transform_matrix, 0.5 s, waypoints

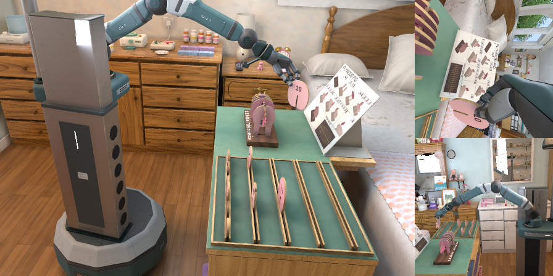R 110 -793 281, -47 -58 -67, 76 -65 2, 1, tips 15 37 124, 20 53 126, 4 54 125. Base. Camera -1154 -773 706, 85 20 -49, 25 -97 3
matrix: 0.448 0.758 -0.475 0.110 0.494 -0.652 -0.575 -0.793 -0.745 0.023 -0.666 0.281; gripper: 0.001; thumb: 0.015 0.037 0.124; index: 0.020 0.053 0.126; middle: 0.004 0.054 0.125
base: 0.000 0.000 0.000

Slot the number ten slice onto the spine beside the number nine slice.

matrix: 0.448 0.757 -0.475 0.110 0.494 -0.653 -0.575 -0.793 -0.745 0.022 -0.666 0.281; gripper: 0.000; thumb: 0.017 0.052 0.119; index: 0.020 0.042 0.122; middle: 0.005 0.050 0.123
base: -0.161 -0.019 0.248
